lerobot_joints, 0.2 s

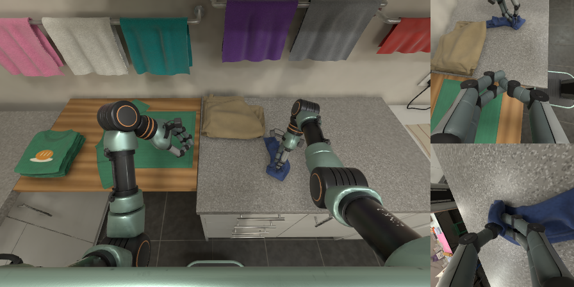R joints 41 8 44 19 -112 16, 510 -258 186, -43 25 -87, 83 -28 -49, 0, tips 0 -6 146, 12 6 147, -12 7 145. L joints 13 -5 118 31 -112 20, 485 87 363, 23 -56 -80, -97 -11 -20, 0, tips 0 3 140, 12 -3 146, -12 3 142. Torso joints 881. Base. Head 0 54. Camera 127 -1 872, 58 0 -81, 0 -100 0
{"right_j1.pos": 40.6, "right_j2.pos": 7.9, "right_j3.pos": 43.9, "right_j4.pos": 18.7, "right_j5.pos": -112.0, "right_j6.pos": 16.2, "right_grip.pos": 0, "right_thumb_x.pos": 0.0, "right_thumb_y.pos": -5.8, "right_thumb_z.pos": 146.2, "right_index_x.pos": 11.5, "right_index_y.pos": 5.6, "right_index_z.pos": 146.8, "right_middle_x.pos": -11.5, "right_middle_y.pos": 7.2, "right_middle_z.pos": 145.5, "left_j1.pos": 12.9, "left_j2.pos": -5.5, "left_j3.pos": 118.2, "left_j4.pos": 31.0, "left_j5.pos": -111.8, "left_j6.pos": 20.1, "left_grip.pos": 0, "left_thumb_x.pos": 0.0, "left_thumb_y.pos": 2.7, "left_thumb_z.pos": 140.4, "left_index_x.pos": 11.5, "left_index_y.pos": -3.2, "left_index_z.pos": 146.0, "left_middle_x.pos": -11.5, "left_middle_y.pos": 3.0, "left_middle_z.pos": 142.3, "t1.pos": 880.9, "forward.pos": 0.0, "left.pos": 0.0, "turn_left.pos": 0.0, "pan.pos": -0.1, "tilt.pos": 54.4}

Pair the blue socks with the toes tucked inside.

{"right_j1.pos": 40.6, "right_j2.pos": 7.8, "right_j3.pos": 44.2, "right_j4.pos": 18.5, "right_j5.pos": -112.0, "right_j6.pos": 15.6, "right_grip.pos": 0, "right_thumb_x.pos": 0.0, "right_thumb_y.pos": 5.2, "right_thumb_z.pos": 137.2, "right_index_x.pos": 11.5, "right_index_y.pos": -0.4, "right_index_z.pos": 140.8, "right_middle_x.pos": -11.5, "right_middle_y.pos": 1.2, "right_middle_z.pos": 141.5, "left_j1.pos": 13.0, "left_j2.pos": -5.5, "left_j3.pos": 118.3, "left_j4.pos": 31.0, "left_j5.pos": -111.8, "left_j6.pos": 20.1, "left_grip.pos": 0, "left_thumb_x.pos": 0.0, "left_thumb_y.pos": 7.8, "left_thumb_z.pos": 142.4, "left_index_x.pos": 11.5, "left_index_y.pos": -1.4, "left_index_z.pos": 145.3, "left_middle_x.pos": -11.5, "left_middle_y.pos": -8.0, "left_middle_z.pos": 146.7, "t1.pos": 880.9, "forward.pos": 0.2, "left.pos": 0.1, "turn_left.pos": 0.0, "pan.pos": -0.1, "tilt.pos": 54.4}
